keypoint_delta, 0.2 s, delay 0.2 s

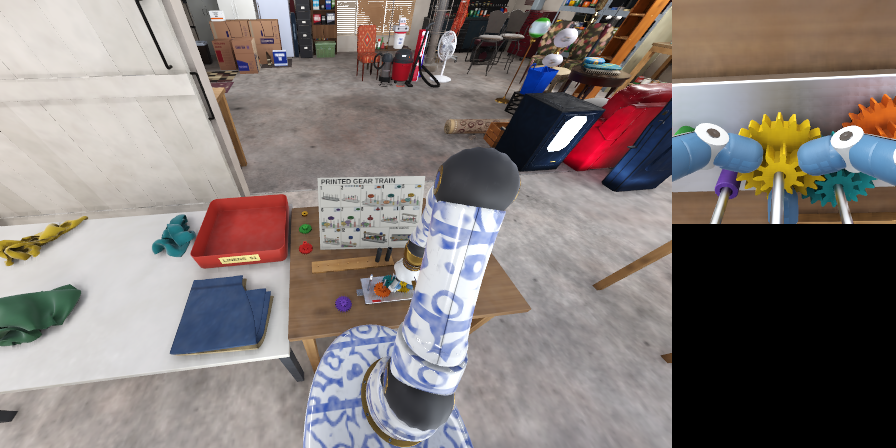R 234 730 383, 1 100 5, -90 -1 44, 24, tips 0 -22 132, 16 8 132, -17 9 132. Base. Camera 779, 0 73 68, 100 0 0

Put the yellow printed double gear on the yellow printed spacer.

R500493501504500496496500500t500497500i502501500m498502500 B500500500
